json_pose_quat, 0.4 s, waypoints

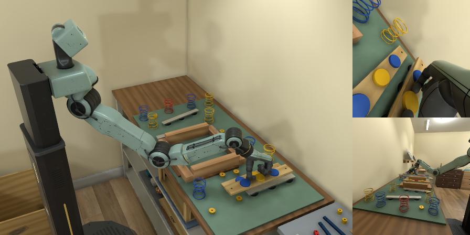R 643 -542 78, -5 -31 -95, 99 -16 0, 24, tips 22 26 129, 23 85 130, 8 53 77, -13 51 69. Camera -312 -1288 1112, 48 71 -52, 83 -56 -1
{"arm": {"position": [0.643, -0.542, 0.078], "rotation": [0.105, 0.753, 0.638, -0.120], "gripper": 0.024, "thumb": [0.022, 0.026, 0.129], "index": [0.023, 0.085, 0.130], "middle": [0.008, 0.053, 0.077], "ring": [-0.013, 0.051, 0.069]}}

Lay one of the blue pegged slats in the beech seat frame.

{"arm": {"position": [0.629, -0.448, 0.097], "rotation": [0.101, 0.753, 0.639, -0.120], "gripper": 0.009, "thumb": [0.023, 0.037, 0.126], "index": [0.024, 0.074, 0.127], "middle": [0.008, 0.053, 0.076], "ring": [-0.013, 0.051, 0.067]}}
